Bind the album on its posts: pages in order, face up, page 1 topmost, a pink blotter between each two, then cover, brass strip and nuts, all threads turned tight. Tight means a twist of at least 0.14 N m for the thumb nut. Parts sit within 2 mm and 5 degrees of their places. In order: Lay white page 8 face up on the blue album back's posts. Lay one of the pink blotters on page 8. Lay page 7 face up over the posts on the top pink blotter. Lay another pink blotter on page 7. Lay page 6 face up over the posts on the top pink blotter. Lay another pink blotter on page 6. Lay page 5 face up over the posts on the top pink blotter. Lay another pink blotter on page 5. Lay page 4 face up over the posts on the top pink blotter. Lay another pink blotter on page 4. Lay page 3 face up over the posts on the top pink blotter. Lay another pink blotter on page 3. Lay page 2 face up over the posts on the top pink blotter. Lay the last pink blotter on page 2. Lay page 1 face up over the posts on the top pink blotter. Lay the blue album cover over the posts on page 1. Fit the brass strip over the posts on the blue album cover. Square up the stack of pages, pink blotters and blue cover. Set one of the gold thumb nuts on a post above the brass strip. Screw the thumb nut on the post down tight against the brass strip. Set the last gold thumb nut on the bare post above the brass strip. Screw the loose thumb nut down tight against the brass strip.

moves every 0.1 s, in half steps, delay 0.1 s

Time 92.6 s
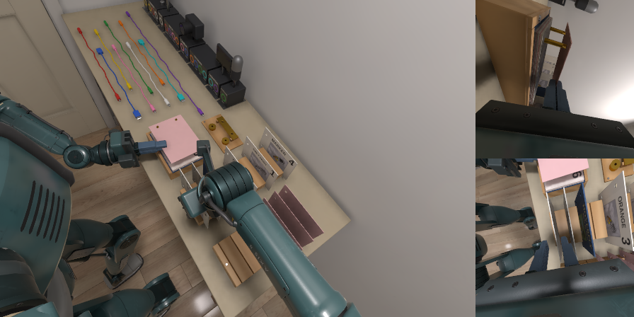C558 R495634298480594528582501557026e543572218 L469644342597497526496400506000e351615354

hold
hold
R500508500 L500506500
R500518500 L500510500
R498532499 L500514500
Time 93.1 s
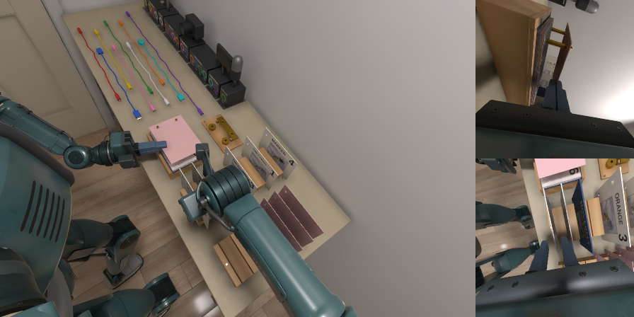C558 R495635298481594528582500557026e543572218 L469645342597497526496400506000e352616354

R498542499 L500516500
R498536499 L500514500
R500522500 L500510500
R500510500 L500506500
R500504500
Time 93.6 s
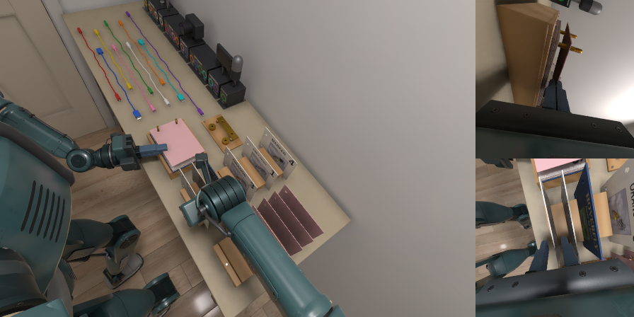C558 R495643298481594528582500557026e542577218 L469648342597497526496400506000e352617353

hold
R500500500500500500474 L500500500500500500510
L500500500500500500508
hold
hold
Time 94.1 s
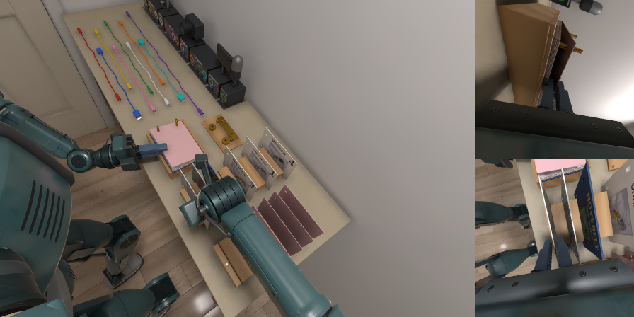C558 R495644298481594528582500557009e542577218 L469649342597497526496400506007e352617353

hold
hold
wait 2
R500486500 L500500493
R500466500e503478499 L502500482
R500438500e505462496 L504500467
